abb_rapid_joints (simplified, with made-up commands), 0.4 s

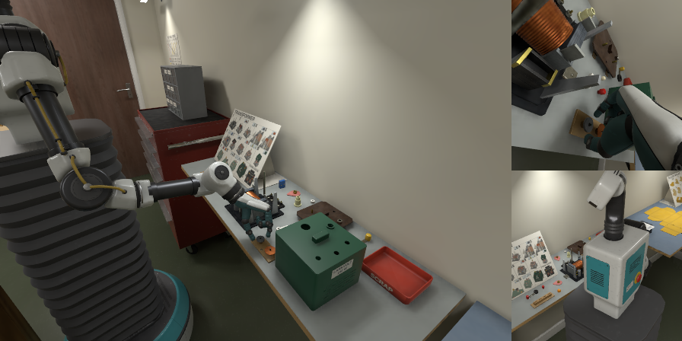R joints -3 30 82 -10 -56 27, 381 -546 836, -19 -41 -89, 91 -41 -1, 20, tips 15 22 124, 15 71 125, 7 44 74, -10 40 66, -21 39 60. Torso joints 455. Base. Camera 14 -970 1333, 58 69 -44, 76 -65 -3
MoveAbsJ [-3.4,30.3,81.7,-10.4,-55.8,27.5], v10, fine, tool0;
g_MoveTo 19.8;
Set_thumb [15.1,22.5,124.1];
Set_index [14.8,70.9,125.5];
Set_middle [6.6,43.6,74.4];
Set_ring [-9.8,40.4,66.1];
Set_little [-21.4,39.0,59.8];
Set_torso [455.4];
Set_base [0.0,0.0,0.0];

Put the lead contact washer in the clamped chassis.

MoveAbsJ [-3.0,29.4,79.4,-11.6,-53.7,27.9], v30, fine, tool0;
g_MoveTo 9.1;
Set_thumb [15.2,30.4,124.2];
Set_index [14.9,63.9,125.0];
Set_middle [6.5,42.9,74.0];
Set_ring [-9.9,40.1,65.6];
Set_little [-20.7,38.9,59.1];
